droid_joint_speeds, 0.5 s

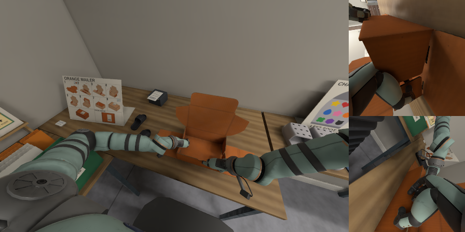R joints 100 43 -129 124 -3 -28 89, 354 -54 880, 26 2 -96, 5 100 3, 20, tips 14 17 90, 14 62 91, 6 37 62. L joints 40 51 -68 113 12 -42 6, 470 115 855, 77 13 -62, -10 99 7, 0, tips 13 -30 91, 16 -41 92, 6 -38 50. Torso joints 295. Base. Camera 107 28 1426, 65 25 -71, 33 -94 -2

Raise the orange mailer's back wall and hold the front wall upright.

[0.07, 0.69, -0.08, 0.11, -0.41, 0.81, -0.28, 0.75, 0.000, 0.000, 0.000, 0.000, 0.000, 0.000, 0.000, -0.002, 0.000, -0.03, 0.00, 0.01, 0.01, -0.04, -0.01, 0.01, 1.00, -0.005, 0.002, 0.000, 0.000, 0.000, 0.000, 0.000, 0.000, 0.000, 0.000, 0.000, 0.000, 0.000]
